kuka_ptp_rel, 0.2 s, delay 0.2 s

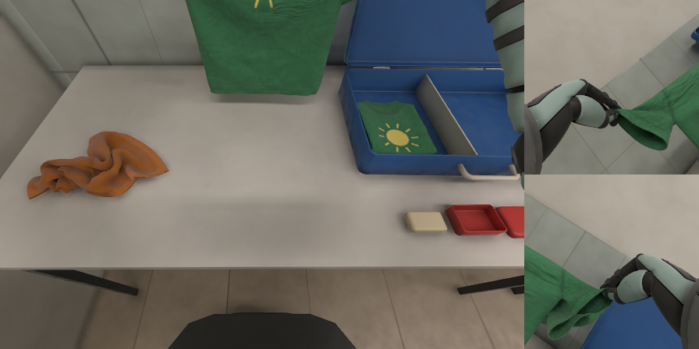R joints 79 47 -19 71 65 -54 36, 770 -223 373, 61 35 -71, 75 4 66, 0, tips 11 36 104, 18 39 104, 3 39 106. L joints 92 62 -50 68 88 -34 22, 767 224 392, 61 -35 -71, -69 20 -70, 0, tips 12 -44 101, 19 -48 107, 4 -33 99. Torso joints 174. Base. Head 0 44. Camera 186 0 497, 55 0 -84, 0 -100 0

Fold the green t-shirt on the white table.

R: GRIP(0.3)
